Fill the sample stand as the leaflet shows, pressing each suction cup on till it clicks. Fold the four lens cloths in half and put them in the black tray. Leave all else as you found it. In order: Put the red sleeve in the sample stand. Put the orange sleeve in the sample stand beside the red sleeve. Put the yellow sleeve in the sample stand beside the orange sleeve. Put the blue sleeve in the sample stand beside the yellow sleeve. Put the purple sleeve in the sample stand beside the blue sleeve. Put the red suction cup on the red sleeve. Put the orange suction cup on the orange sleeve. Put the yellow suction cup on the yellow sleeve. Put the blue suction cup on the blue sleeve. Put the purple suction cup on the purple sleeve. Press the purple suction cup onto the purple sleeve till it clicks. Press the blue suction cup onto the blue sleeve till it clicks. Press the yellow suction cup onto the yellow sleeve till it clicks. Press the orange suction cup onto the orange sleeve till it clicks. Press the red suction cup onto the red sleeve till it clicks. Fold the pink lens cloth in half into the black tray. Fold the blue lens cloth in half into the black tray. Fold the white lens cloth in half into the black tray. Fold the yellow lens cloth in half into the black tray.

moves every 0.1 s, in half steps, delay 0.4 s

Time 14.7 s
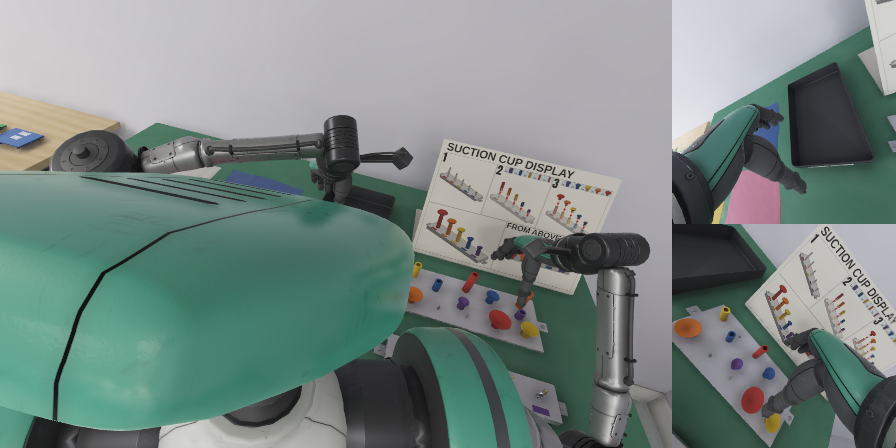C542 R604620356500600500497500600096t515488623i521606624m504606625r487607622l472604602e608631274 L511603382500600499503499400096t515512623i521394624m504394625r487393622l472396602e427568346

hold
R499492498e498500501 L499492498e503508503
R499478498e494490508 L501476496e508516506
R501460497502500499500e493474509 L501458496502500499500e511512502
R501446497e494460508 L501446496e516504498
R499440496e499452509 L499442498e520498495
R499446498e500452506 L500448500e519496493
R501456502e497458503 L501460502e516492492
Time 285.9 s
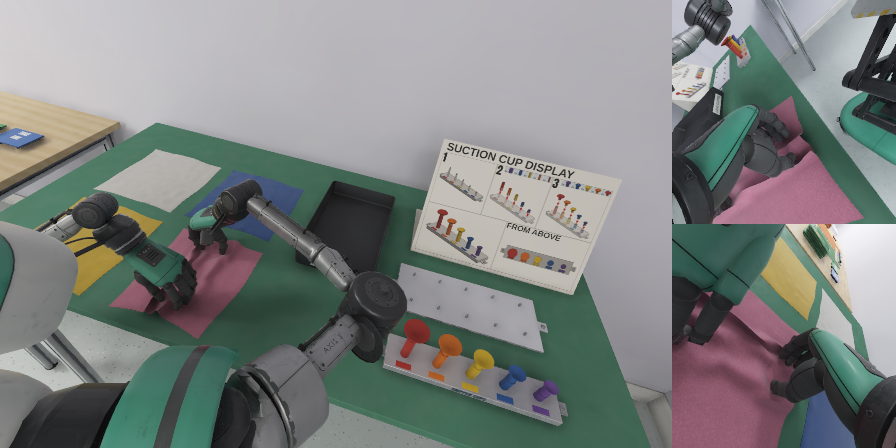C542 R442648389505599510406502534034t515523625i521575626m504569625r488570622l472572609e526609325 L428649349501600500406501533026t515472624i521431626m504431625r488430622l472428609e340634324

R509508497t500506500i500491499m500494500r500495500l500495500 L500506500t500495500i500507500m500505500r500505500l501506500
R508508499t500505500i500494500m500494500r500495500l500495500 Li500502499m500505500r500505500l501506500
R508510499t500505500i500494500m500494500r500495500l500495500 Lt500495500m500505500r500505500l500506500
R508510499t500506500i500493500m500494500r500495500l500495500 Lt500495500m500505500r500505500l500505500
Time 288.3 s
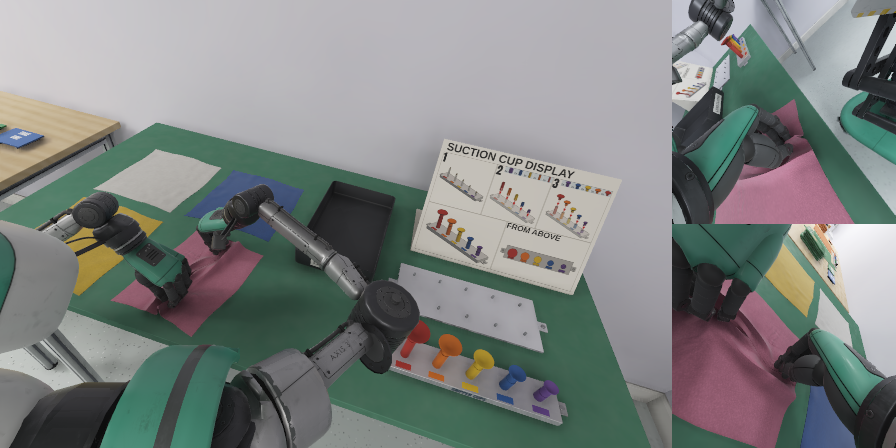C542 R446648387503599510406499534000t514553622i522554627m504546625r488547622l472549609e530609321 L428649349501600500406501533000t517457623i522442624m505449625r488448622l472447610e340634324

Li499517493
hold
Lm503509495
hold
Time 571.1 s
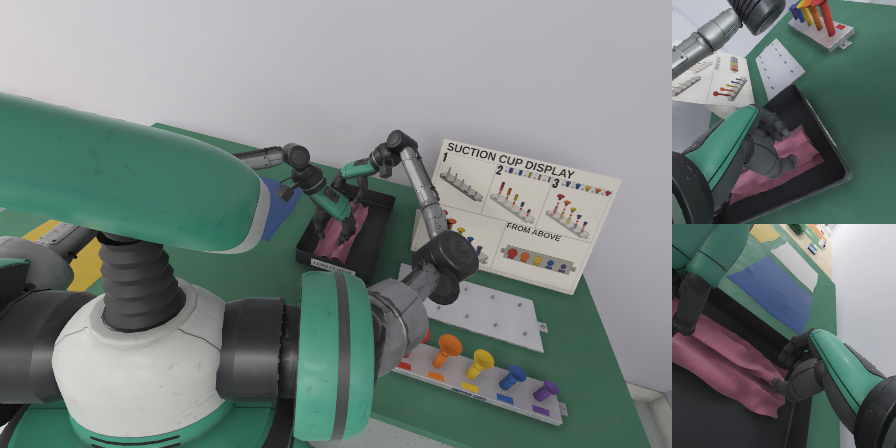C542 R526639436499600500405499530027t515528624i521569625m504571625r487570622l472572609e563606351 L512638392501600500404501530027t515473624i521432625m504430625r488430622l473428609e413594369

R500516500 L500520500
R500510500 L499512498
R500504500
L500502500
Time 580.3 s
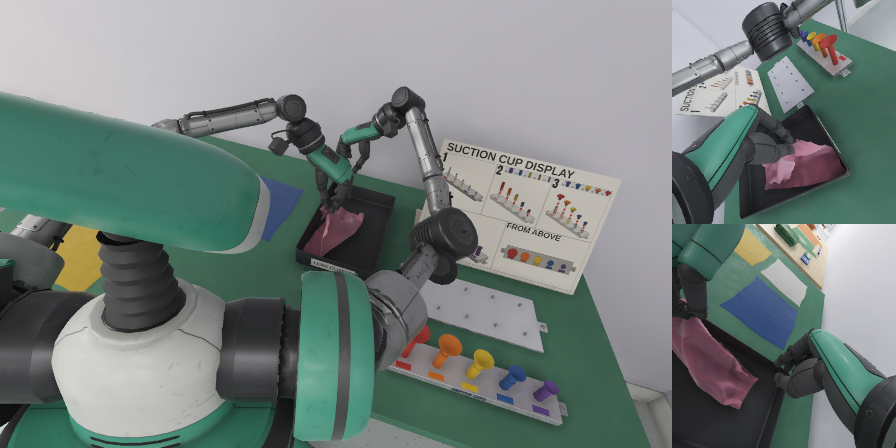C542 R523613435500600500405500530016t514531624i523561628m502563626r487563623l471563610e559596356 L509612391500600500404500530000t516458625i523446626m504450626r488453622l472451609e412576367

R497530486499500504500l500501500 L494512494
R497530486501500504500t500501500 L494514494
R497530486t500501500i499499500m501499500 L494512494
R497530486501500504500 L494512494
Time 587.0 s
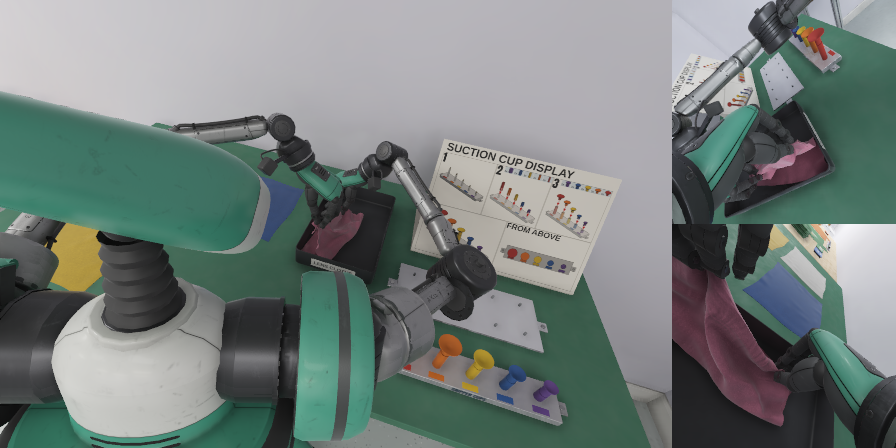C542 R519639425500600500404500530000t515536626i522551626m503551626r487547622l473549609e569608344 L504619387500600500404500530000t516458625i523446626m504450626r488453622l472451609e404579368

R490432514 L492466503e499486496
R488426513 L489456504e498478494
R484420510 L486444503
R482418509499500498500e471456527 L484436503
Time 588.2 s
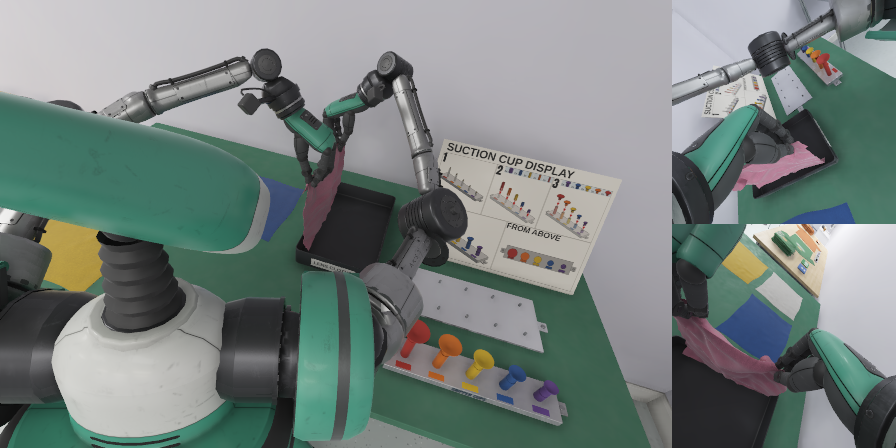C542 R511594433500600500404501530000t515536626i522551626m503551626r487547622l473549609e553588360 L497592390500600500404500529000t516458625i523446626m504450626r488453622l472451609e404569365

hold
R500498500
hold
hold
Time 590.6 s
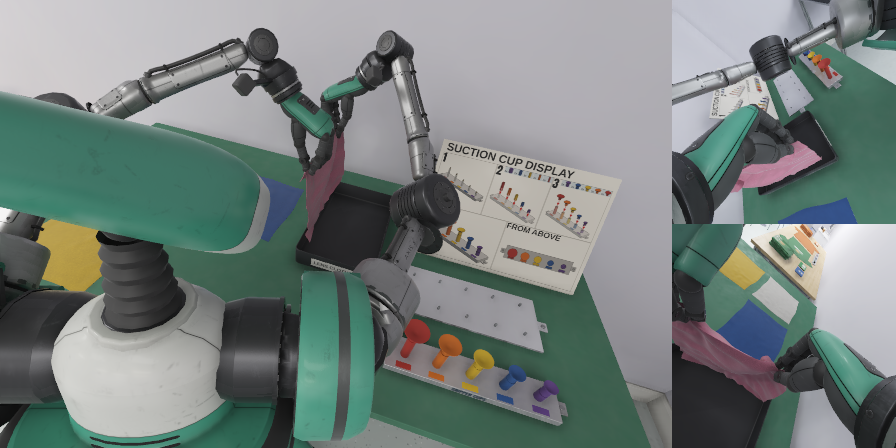C542 R509587434501600500404501530000t515536626i522551626m503551626r487547622l473549609e548583362 L496587390499600500404499529000t516458625i523446626m504450626r488453622l472451609e405565364

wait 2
B499503500
B496510500
B492518500
B488526500
B484533500
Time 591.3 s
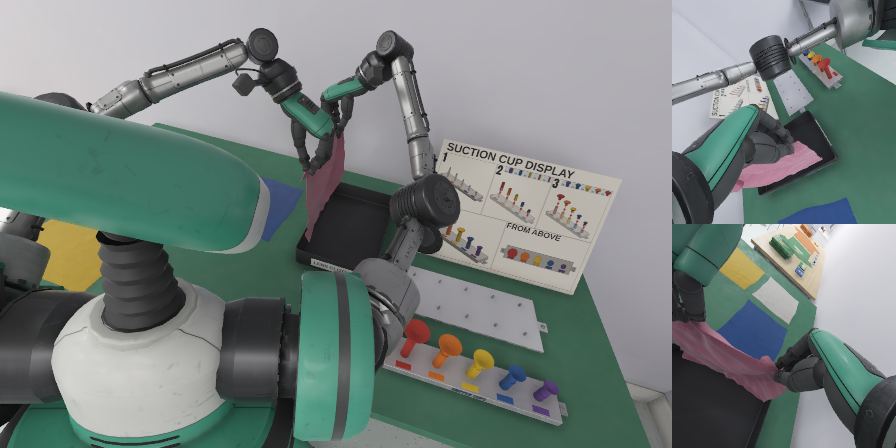C542 R509587434501600500404501530000t515536626i522551626m503551626r487547622l473549609e548583362 L496587390499600500404499529000t516458625i523446626m504450626r488453622l472451609e405565364

B481539499
B479545500
B477550500
B475553500
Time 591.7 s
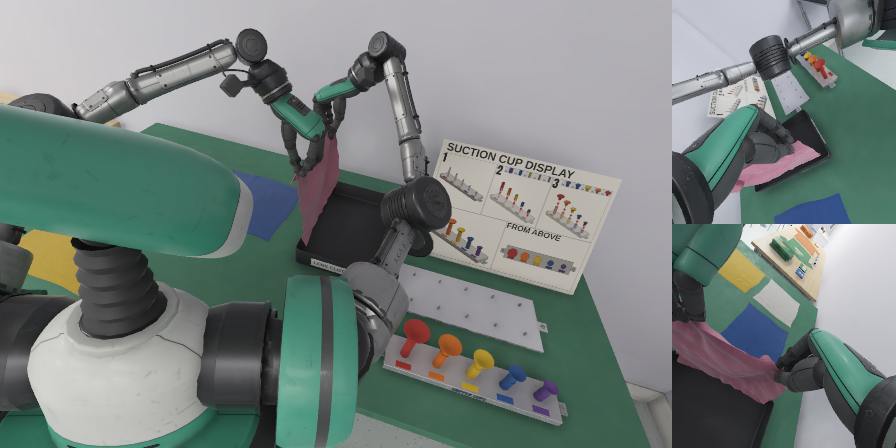C542 R503587431500600500404500530000t515536626i522551626m503551626r487547622l473549609e542583359 L490587388499600500404499529000t516458625i523446626m504450626r488453622l472451609e398565361

B474556499
L499498498 B473558499
B473558500
B474556500
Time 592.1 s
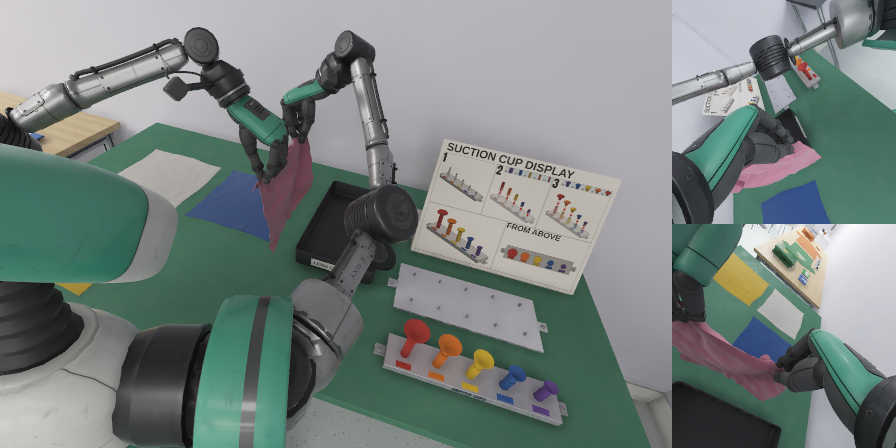C542 R485587422500600500404500530000t515536626i522551626m503551626r487547622l473549609e524583350 L472587378499600500404499530000t516458625i523446626m504450626r488453622l472451609e380565352

B475554500
B476551500
B478546500
B481541499
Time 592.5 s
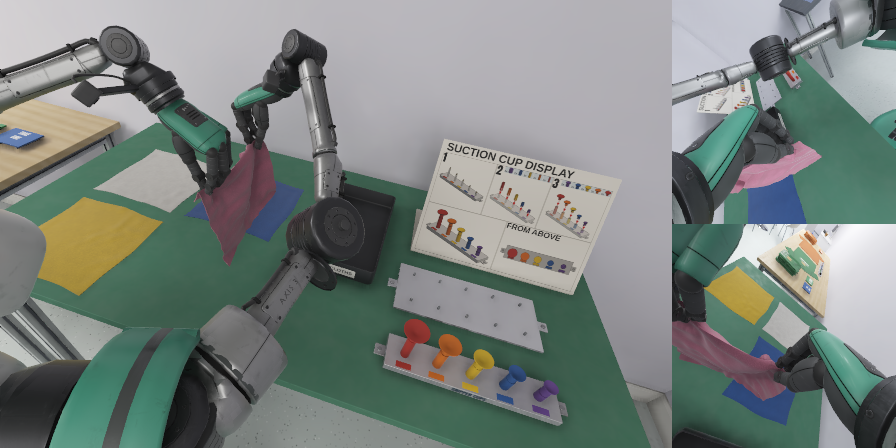C542 R462587410501600500405501530000t515536626i522551626m503551626r487547622l473549609e501583338 L449587366499600500404499530000t516458625i523446626m504450626r488453622l472451609e358565340

B484535500
B487528500
B491520500
B494512500
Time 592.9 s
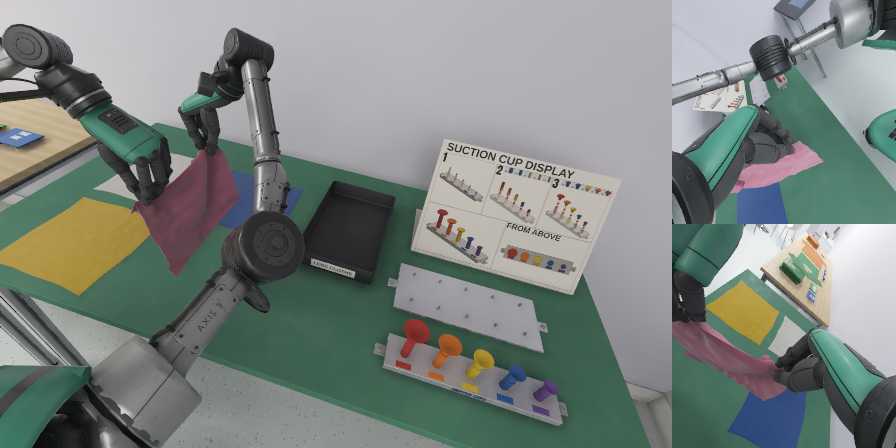C542 R441587399501600500405501530000t515536626i522551626m503551626r487547622l473549609e480583328 L428587356500600500405500530000t516458625i523446626m504450626r488453622l472451609e337565330

hold
hold
hold
hold
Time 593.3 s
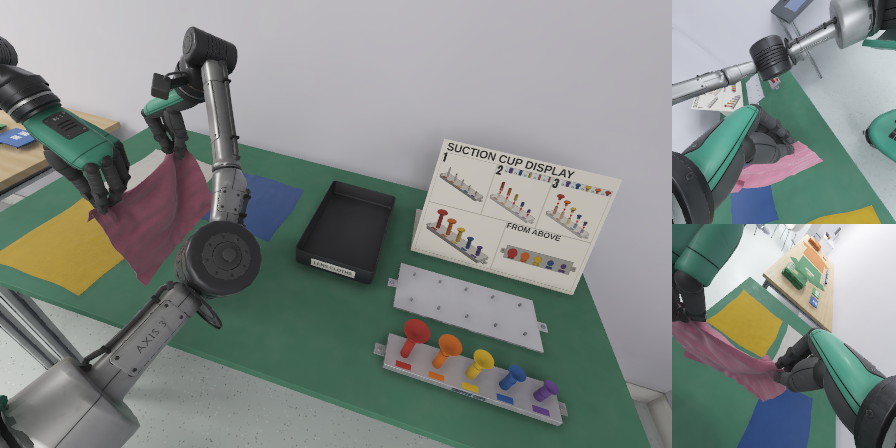C542 R429586393501600500405501530000t515536626i522551626m503551626r487547622l473549609e468583322 L416586350500600500405500530000t516458625i523446626m504450626r488453622l472451609e325565324

hold
hold
hold
hold
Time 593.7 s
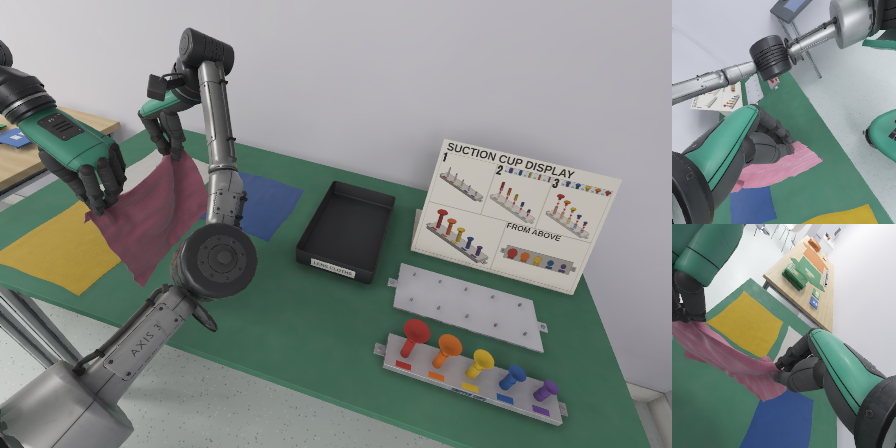C542 R429587393500600500405501530000t515536626i522551626m503551626r487547622l473549609e467583321 L415587350499600500405499530000t516458625i523446626m504450626r488453622l472451609e324565323

hold
hold
hold
hold
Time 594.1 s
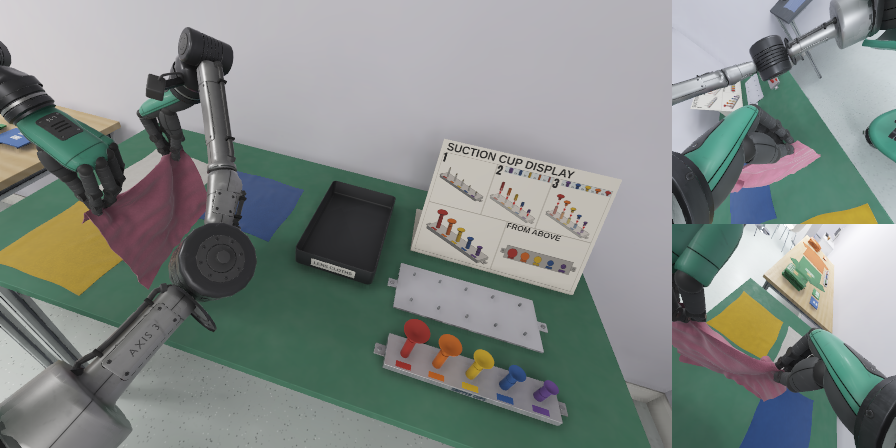C542 R428587393501600500405501530000t515536626i522551626m503551626r487547622l473549609e467583321 L415587349499600500405499530000t516458625i523446626m504450626r488453622l472451609e324565323

hold
hold
R490500501 L490500501
R476502504 L476502504
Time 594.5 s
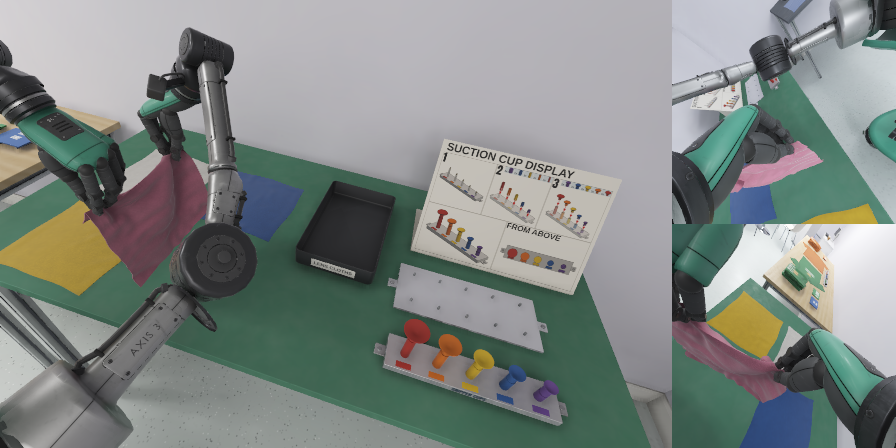C542 R428587393501600500405501530000t515536626i522551626m503551626r487547622l473549609e467583321 L415587350499600500405499530000t516458625i523446626m504450626r488453622l472451609e324565323

R453506512 L453504510
R434508517 L433508515
R424508520 L423510516e434514500
R426510520 L425510516499500498500e435514497
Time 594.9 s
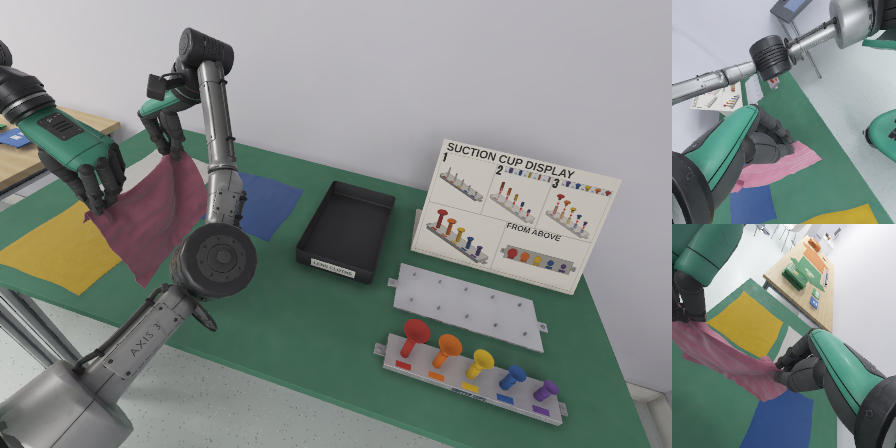C542 R428587393500600500405500530000t515536626i522551626m503551626r487547622l473549609e467583321 L415587350499600500405499530000t516458625i523446626m504450626r488453622l472451609e323565323

R436512516 L435512514e446512496
R447516512 L445516513
R462520511 L459522510
R474526509501500502500 L471524508
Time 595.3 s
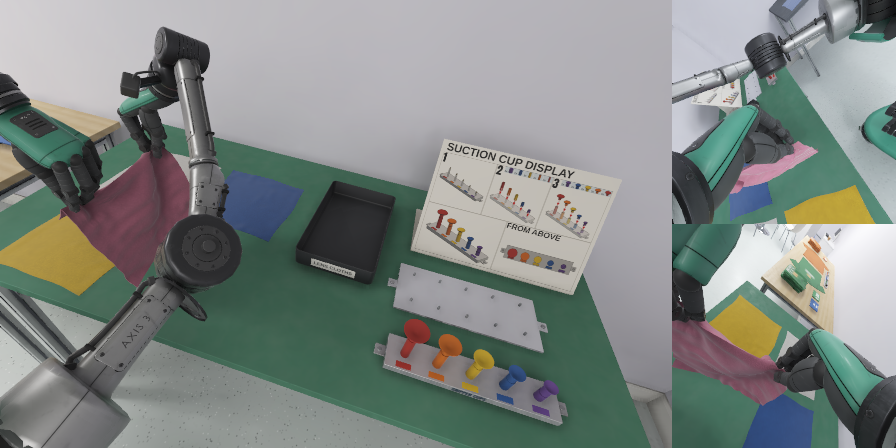C542 R416588397501600499405501530000t515536626i522551626m503551626r487547622l473549609e460582325 L403588353500600500404500530000t516458625i523446626m504450626r488453622l472451609e313568324

R491532503 L489530504
R508534497 L506534498
R525538491 L523538492
R534542488 L533540491
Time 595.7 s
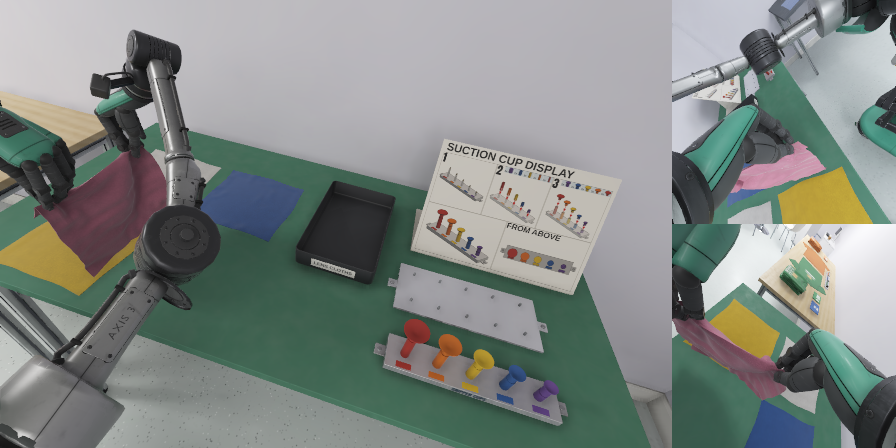C542 R405592400501600500405501530000t515536626i522551626m503551626r487547622l473549609e453583328 L391592355501600500404500530000t516458625i523446626m504450626r488453622l472451609e302571323

R540544486e548528481 L540546488e517510507
R542544487 L544546487
R544544487 L545546484
R545546484500500500500 L544546487500500500500
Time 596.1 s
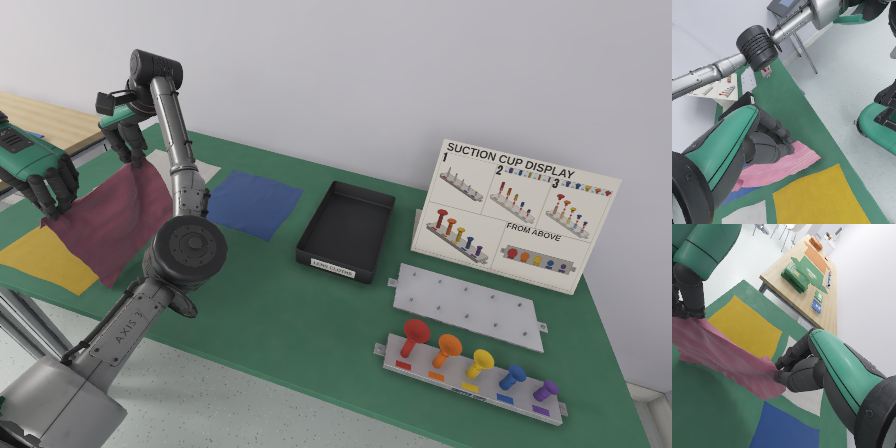C542 R405599400500600500405500530000t515536626i522551626m503551626r487547622l473549609e457588327 L391599355500600500404500530000t516458625i523446626m504450626r488453622l472451609e301574324

R546546486 L544546487
R546544486 L546544486
R548542485 L546544486e530510506
R548542485 L548542485
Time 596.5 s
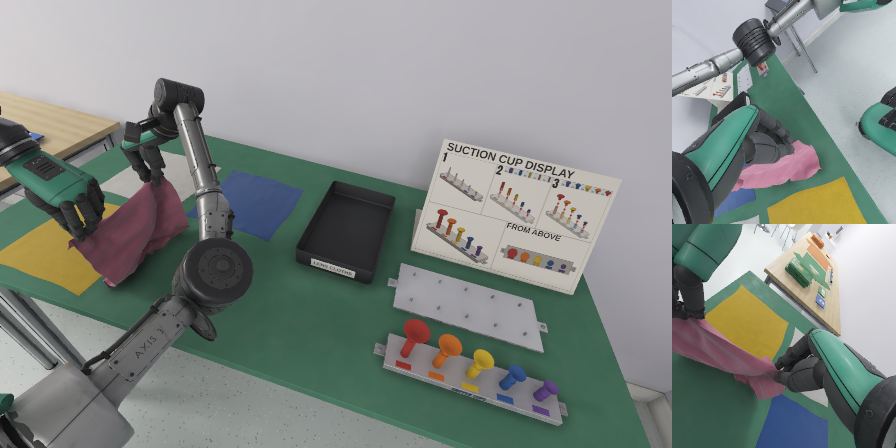C542 R413608397500600500405500530000t515536626i522551626m503551626r487547622l473549609e466594323 L400608353500600500405500530000t516458625i523446626m504450626r488453622l472451609e305577326

R550540485 L548540485
R550540485 L550542485
R550540485 L550540485
R548540485 L550540485
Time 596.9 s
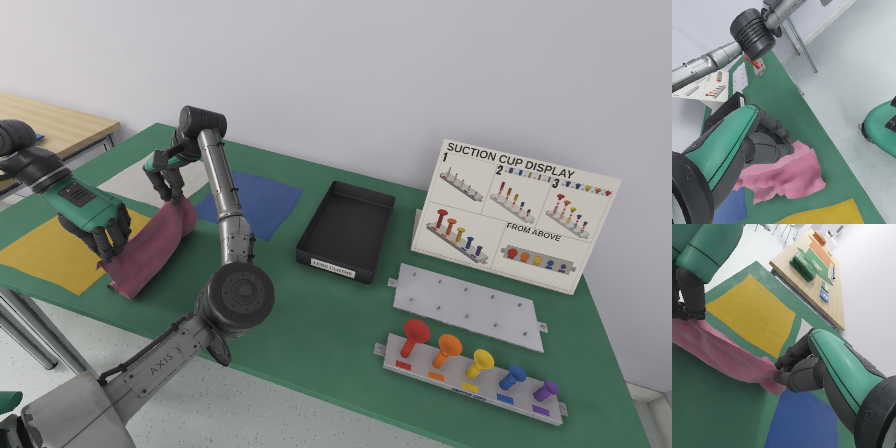C542 R423618394500600500405500530000t515536626i522551626m503551626r487547622l473549609e474600317 L409618350500600500405500530000t516458625i523446626m504450626r488453622l472451609e311580327

R548538485 L548538485e539510501
R548536485 L548536485e540508499
R545532484 L546532486e540510499
R543526485 L544528487
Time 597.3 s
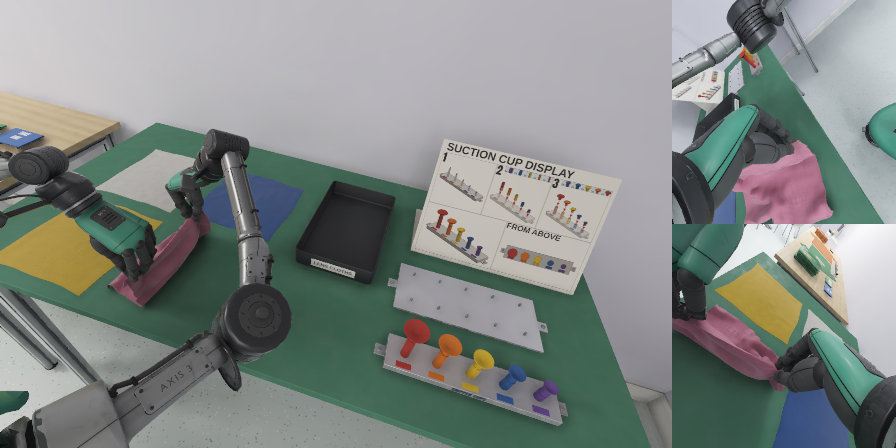C542 R433626391500600500405500530000t515536626i522551626m503551626r487547622l473549609e481604311 L419626347500600500405500530000t516458625i523446626m504450626r488453622l472451609e319584328

R544526487 L542526487
R542524487 L542524487
R540524488e516496479 L540524486
R536522487 L538522487
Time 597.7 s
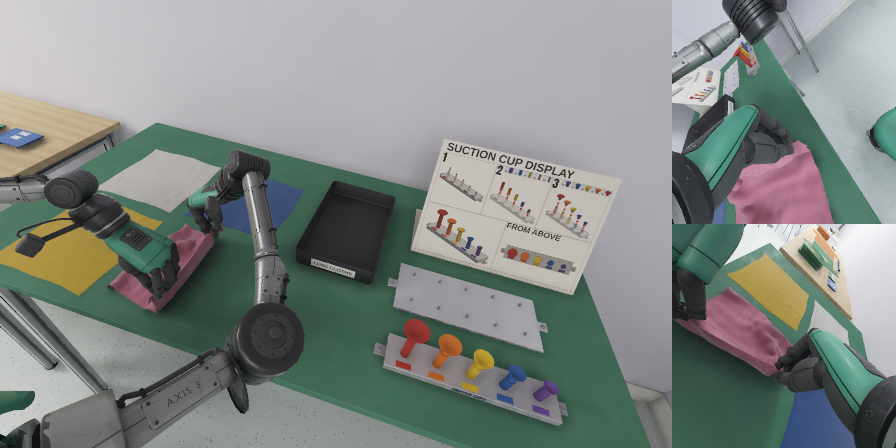C542 R443634388500600500405500530000t515536626i522551626m503551626r487547622l473549609e486606305 L429634344500600500405500530000t516458625i523446626m504450626r488453622l472451609e327586328

R530518489 L530518489
R525516491 L523516492
R518514496 L518514496
R513514495 L514514497
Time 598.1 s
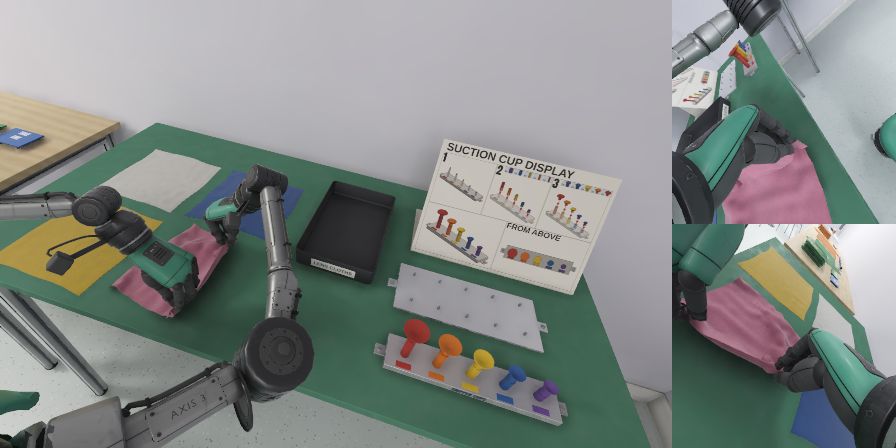C542 R452640385500600500405500530000t515536626i522551626m503551626r487547622l473549609e489607301 L438639341500600500405500530000t516458625i523446626m504450626r488453622l472451609e336589327

R509512497 L509514497
R506510498 L504512499
R500508500 L502508499
R498506501 L500506500e500514500
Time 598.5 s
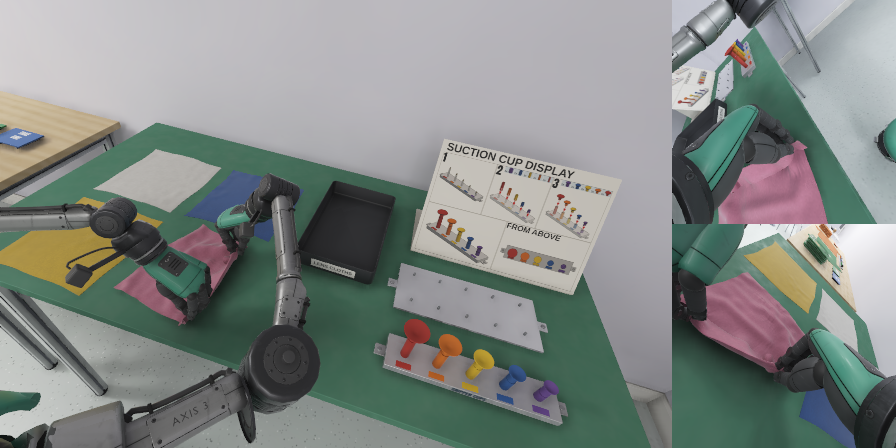C542 R457643383500600500405500530000t515536626i522551626m503551626r487547622l473549609e491607298 L443643339500600500405500530000t516458625i523446626m504450626r488453622l472451609e341591326

Le500512500
hold
hold
R499500498
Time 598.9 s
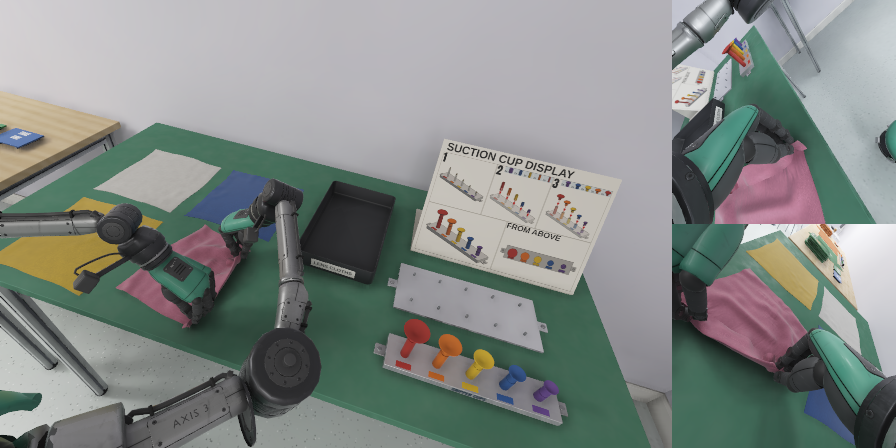C542 R459646383500600500405500530000t515536626i522551626m503551626r487547622l473549609e491608297 L445646339500600500405500530000t516458625i523446626m504450626r488453622l472451609e342593326

hold
hold
hold
hold
hold
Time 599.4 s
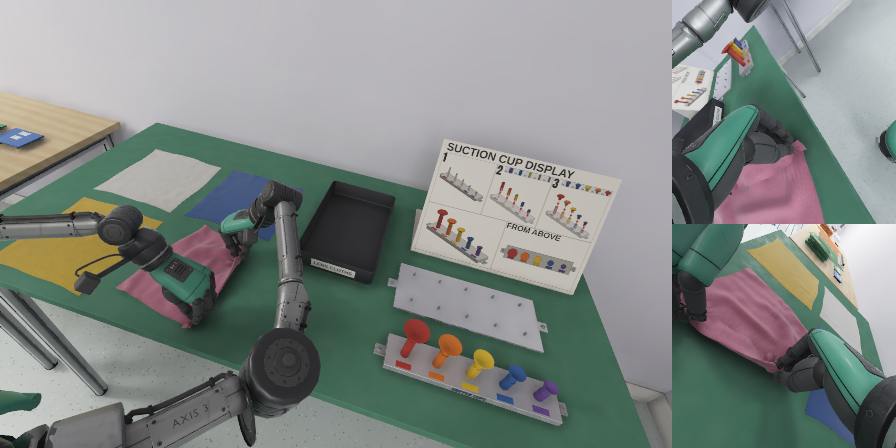C542 R459646383500600500405500530000t515536626i522551626m503551626r487547622l473549609e491608297 L445646339500600500405500530000t516458625i523446626m504450626r488453622l472451609e342594326

Rt501515496i498493498m501496498r500502500l499502500 Lt501483493i498510496m500505497r500498500l500498500
Rt501503498i499504500m500506499r499511501l498508501 Lt500497498i498500499m499494499r499489501l499493501
Rt500491499i499515501m500515499r499523502l499519501 Lt499513499i499486500m499483499r499479500l499482501
Rt501486499i500521501m500519500r499520500l500521500 Lt499519499i499483500m500478501r500479500l500481500
Rt500486500i500517499m500514500r501513499l501514499 Lt500519500i500485499m500486500r501487499l501487499
Rl501508499 Lt500510500i500494499m500494499r501494499l501493499
Ri500502499 Lm500499499l501495499
Lr500499500
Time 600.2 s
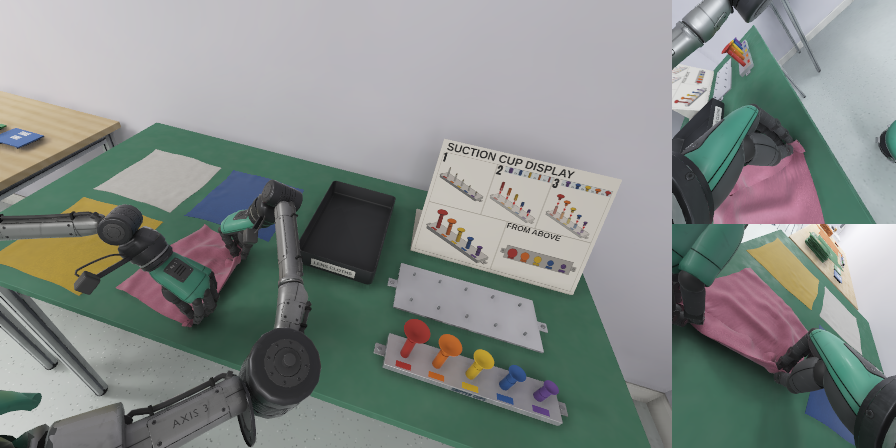C542 R459646383500600500405500530005t515536625i521555627m504558625r486558623l471558610e491608297 L445646339500600500405500530002t515460624i521442626m504444625r487442622l471442610e342594326

Rr500501500
hold
hold
hold
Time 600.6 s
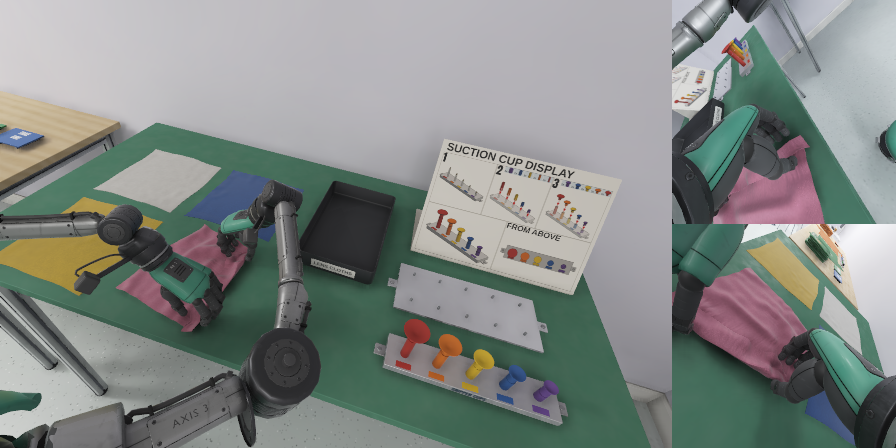C542 R459646383500600500405500530034t515522625i521571626m504571625r487571622l472573609e491608297 L445646339500600500405500530034t515478624i521428625m504429625r488428621l472428609e342594326

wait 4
R500498500 L499498498
R500494500 L499494498
R500490500 L500490500
R500486500 L500488500
R499484498 L499484498
R499480498 L499478498
R499474498 L500474500
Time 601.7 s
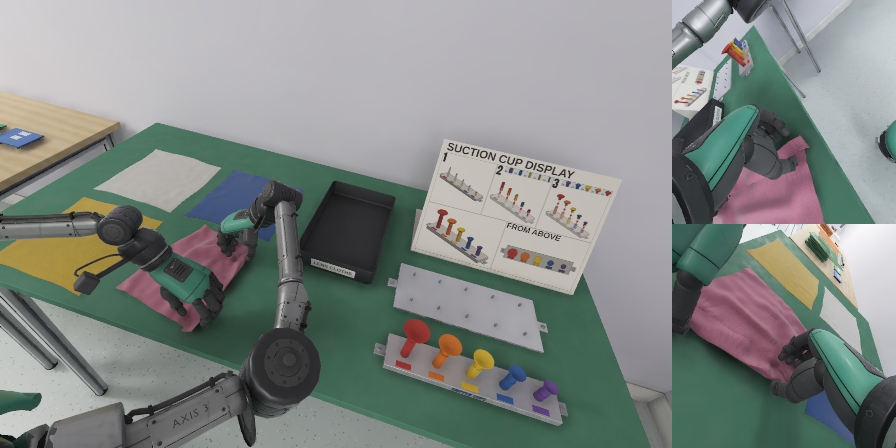C542 R459646383500600500405500530035t515522625i521571626m504572625r487572622l472574609e491608297 L445646339500600500405500530034t515478624i521428625m504429625r488428621l473426609e342594326

R500470500 L500470500
R500468500 L500468500
R500468500 L499468498
R500474500 L499474498
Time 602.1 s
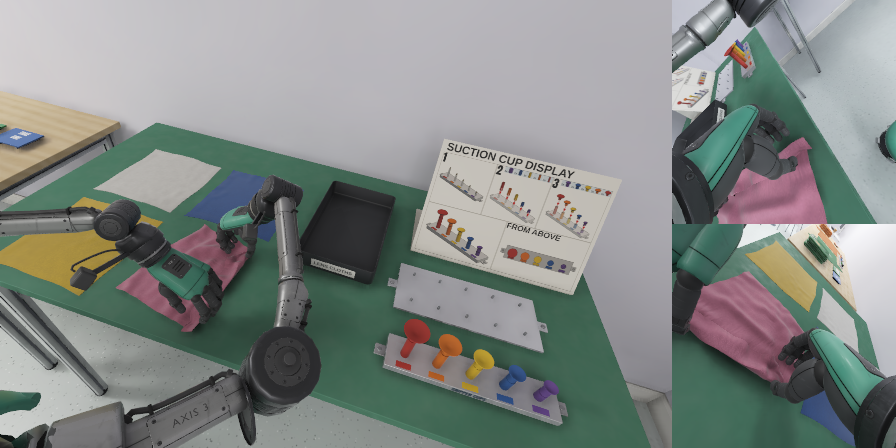C542 R459643383500600500405500530035t515522625i521571626m504572625r487572622l472574609e491607298 L445643339500600500405500530034t515478624i521428625m504429625r488428621l473426609e342592326

hold
hold
hold
hold
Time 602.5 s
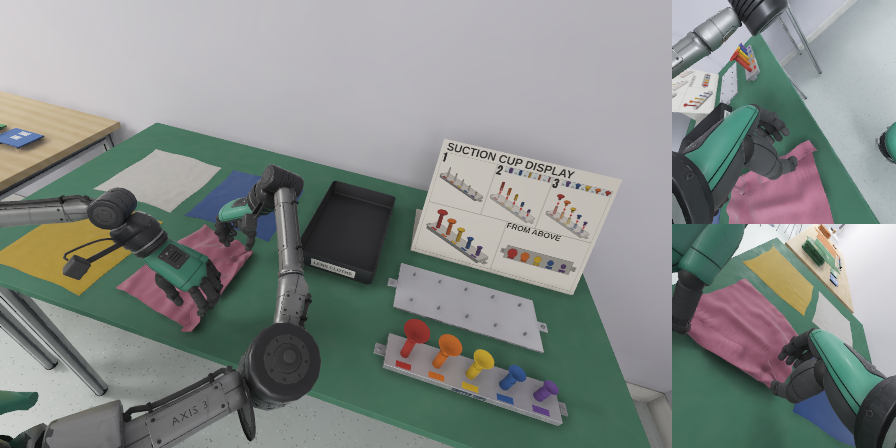C542 R459636383500600500405500530035t515522625i521571626m504572625r487572622l472574609e491605298 L445636339500600500405500530034t515478624i521428625m504429625r488428621l473426609e342590326

R496498499500504500500 L496498501500496500500
R492498503500510500500 L493498505500492500500
R489498504500520500500 L484498510500484500500
R484498508500528500500 L481498511500478500500
R480498509500532500500 L476498515500474500500
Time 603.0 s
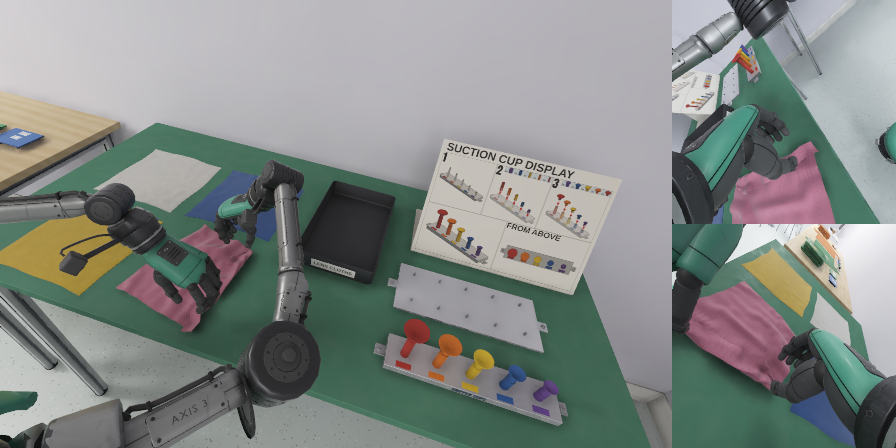C542 R459635383500600500405500530035t515522625i521571626m504572625r487572622l472574609e491605299 L445635339500600500405500530034t515478624i521428625m504429625r488428621l473426609e342589326

R478498510500532500500 L476496515500474500500e468476505
R479498507500532500500 L474498516500472500500e467472503
R479496507503534501500 L476498515500472500500
R478496510503534501500 L474498516500472500500e467490503
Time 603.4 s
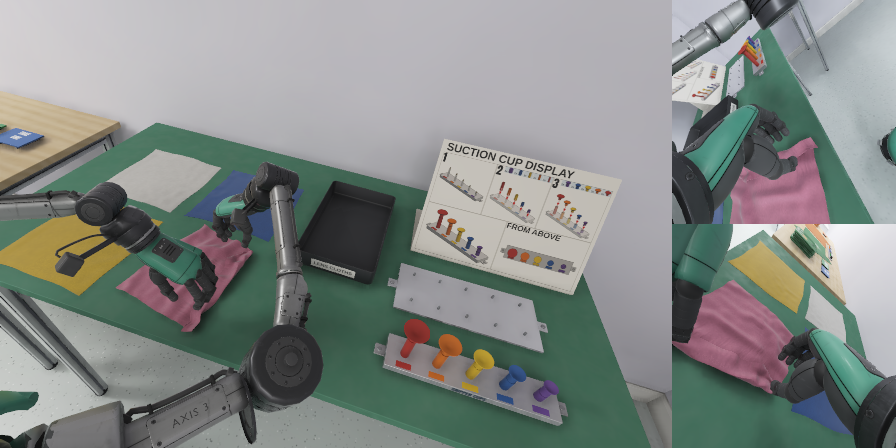C542 R456635384500600500409500542035t515522625i521571626m504572625r487572622l472574609e492605297 L442635340500600500402500520034t515478624i521428625m504429625r488428621l473426609e338588327

R478498510500534500500 L474498516500474500500e472496504
R478498510500534500500 L474498516500474500500e471494502
R478496510500534500500 L476496517500472500500
R480498509500534500500 L476496515500472500500
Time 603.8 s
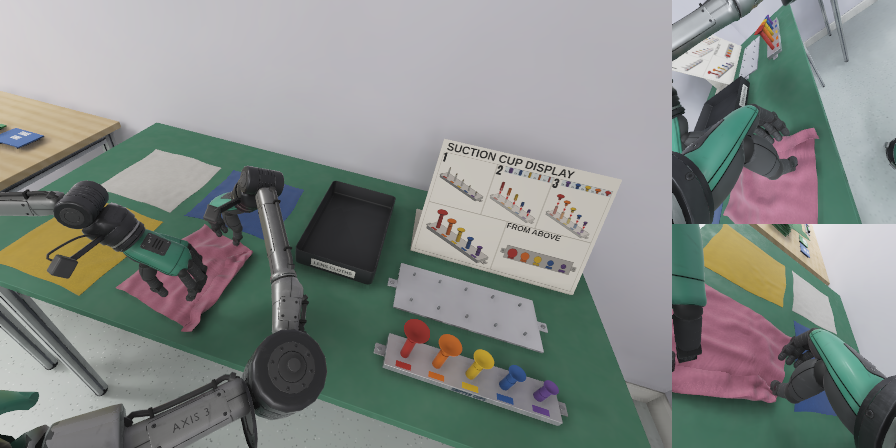C542 R452634386500600500422500562035t515522625i521571626m504572625r487572622l472574609e493605295 L437634344500600500400500500034t515478624i521428625m504429625r488428621l473426609e331583327

R478498510500534500500 L476496515500472500500
R478498510502534499500 L474498516500472500500
R478500510502534499500e496494508 L476500515500474500500
R480504509500532500500 L474502516502474499500
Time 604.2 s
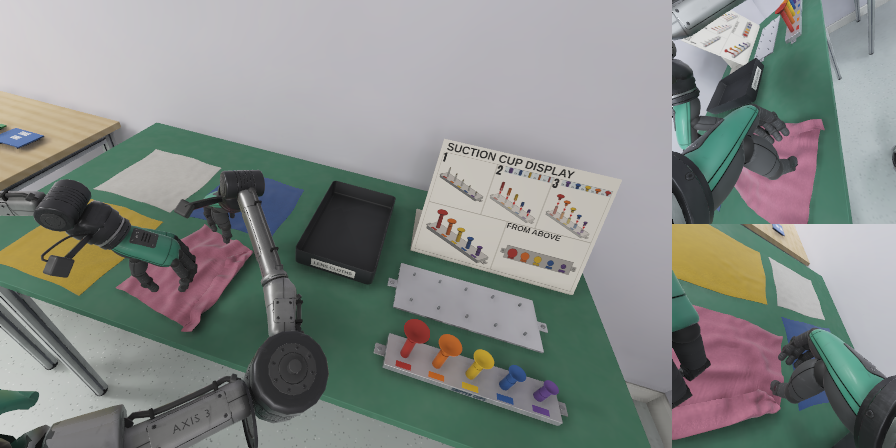C542 R448634388500600500439500579035t515522625i521571626m504572625r487572622l472574609e494604295 L432634347500600500402500480034t515478624i521428625m504429625r488428621l473426609e325581328

R480506509501532502500 L474506516502472499500
R477508508500534500500 L476508515502472499500e489476493
R480510509502534499500 L476510515500474500500
R480508509502534499500 L476508515500474500500
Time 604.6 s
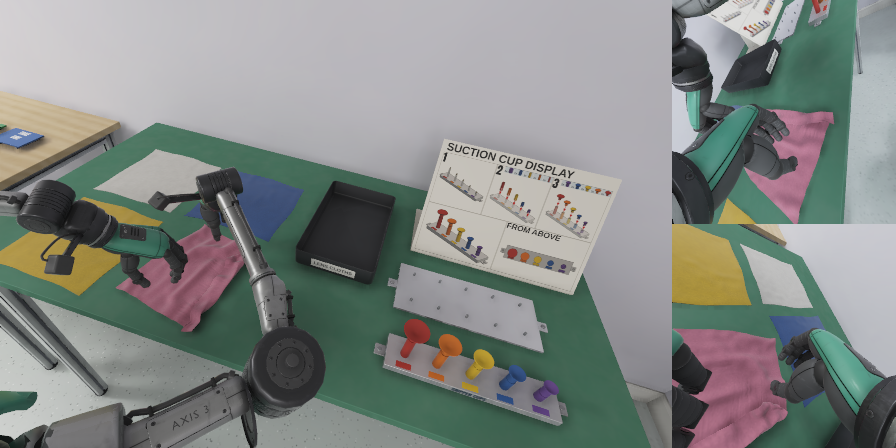C542 R443634391500600500460500592035t515522625i521571626m504572625r487572622l472574609e493604296 L427634351500600500408500461034t515478624i521428625m504429625r488428621l473426609e320577327

R480510509502534499500 L474510516502472499500
R478510510500534500500 L474508518502472499500
R478510510500534500500 L474508516502472499500
R480508509502534499500 L476510515500474500500
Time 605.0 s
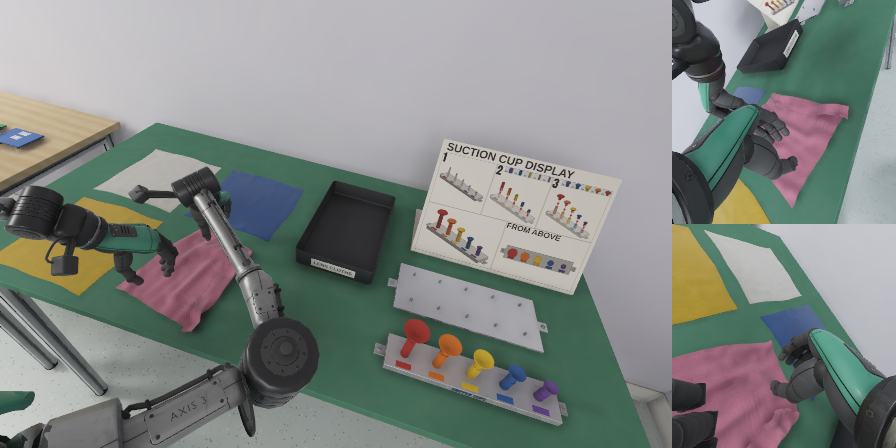C542 R439636393500600500483500599035t515522625i521571626m504572625r487572622l472574609e490605300 L421636354501600501417501444034t515478624i521428625m504429625r488428621l473426609e318573326

R480508509502534499500 L476510515500474500500
R480510509500534500500 L476510515502472499500
R480510509500532500500 L474510516502472499500e499488498
R480510509500532500500e470500530 L476510515502474499500
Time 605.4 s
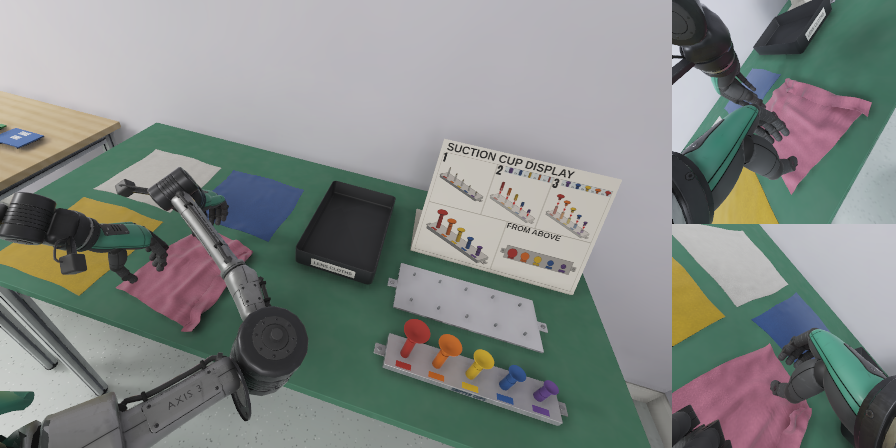C542 R435638395500600501508499600035t515522625i521571626m504572625r487572622l472574609e486606305 L416638357501600502430502429034t515478624i521428625m504429625r488428621l473426609e315571325

R482508509502530499500 L477508514502476499500
R485506505502522499500 L482506510500482500500
R491504503500514500500 L487502507500488500500
R496502501500508500500 L494500502500494500500
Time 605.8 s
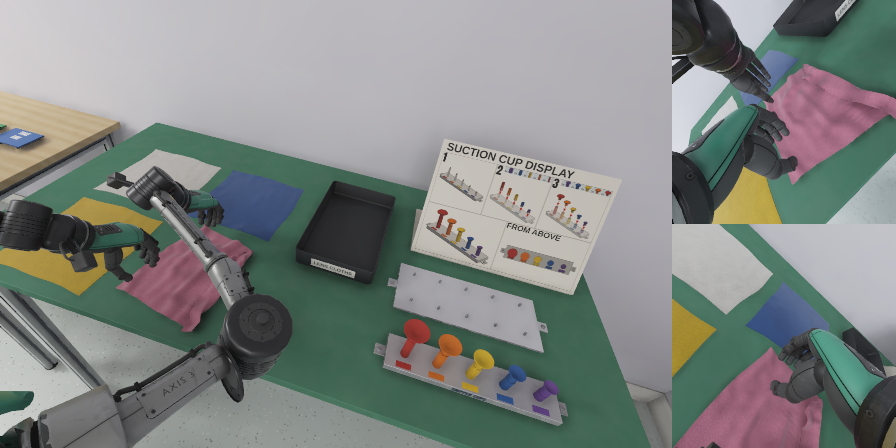C542 R431640397500600501532499595035t515522625i521571626m504572625r487572622l472574609e480608311 L411640361501600502445503416034t515478624i521428625m504429625r488428621l473426609e315570325

hold
L500500500
hold
hold
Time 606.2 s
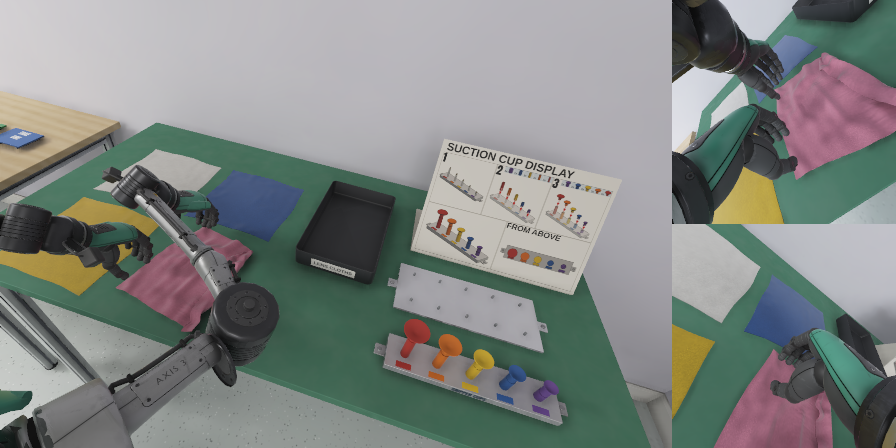C542 R428642398501600502547498588035t515522625i521571626m504572625r487572622l472574609e476608315 L407641363501600503457503410034t515478624i521428625m504429625r488428621l473426609e314570325

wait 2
R500502500 L502502499
R500506500 L502506499
R500512500 L502512499
R500514500 L503516497
R502516499 L503518497
